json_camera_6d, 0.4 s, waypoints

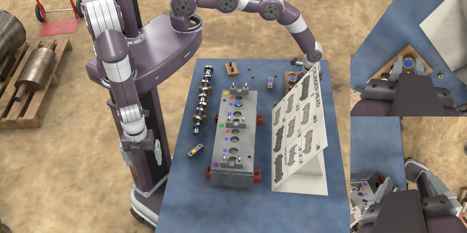R -103 144 1263, 12 72 69, -99 5 13, 94. L 574 -96 1673, 12 71 69, -89 39 -25, 32. Base. Camera 1196, -12 -71 -69
{"right": {"position": [-0.103, 0.144, 1.263], "rotation": [-0.060, 0.698, -0.714, -0.991, 0.046, 0.128], "gripper": 0.094}, "left": {"position": [0.574, -0.096, 1.673], "rotation": [0.449, 0.586, -0.675, -0.886, 0.390, -0.250], "gripper": 0.032}, "base": [0.000, 0.000, 0.000]}

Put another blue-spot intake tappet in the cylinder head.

{"right": {"position": [-0.103, 0.144, 1.263], "rotation": [-0.060, 0.698, -0.714, -0.991, 0.046, 0.128], "gripper": 0.094}, "left": {"position": [0.555, -0.134, 1.633], "rotation": [0.449, 0.585, -0.675, -0.886, 0.391, -0.250], "gripper": 0.021}, "base": [0.000, 0.000, 0.000]}
